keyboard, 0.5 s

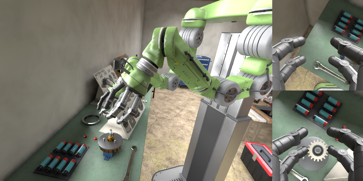R -127 339 577, -51 83 -23, -42 -1 91, 29, tips 18 -23 146, 18 23 146, -18 24 147, -18 -24 147. L -51 217 369, -54 82 -18, -32 0 95, 39, tips 19 28 146, 18 -28 147, -18 -28 147, -18 28 146. Base. Camera 564, 3 36 93, 100 -8 0

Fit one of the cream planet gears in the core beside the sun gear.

R> a3 f85 s22 middle 0 -1 -1 ring 0 2 -1
